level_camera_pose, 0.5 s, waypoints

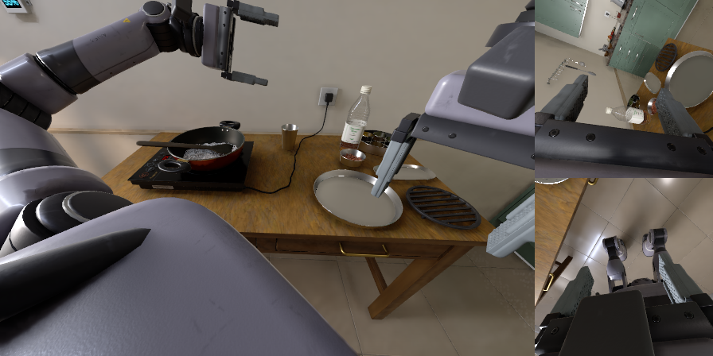R 179 142 133, 0 100 0, 67 0 -74, 94. L -1 18 437, 98 18 -7, -20 96 -22, 94. Camera 1172, 0 61 79, 100 0 0
R545536283500600500567500426094 L500505359598518493480596478094

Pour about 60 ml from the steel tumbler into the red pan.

L507517402590483540543551425094
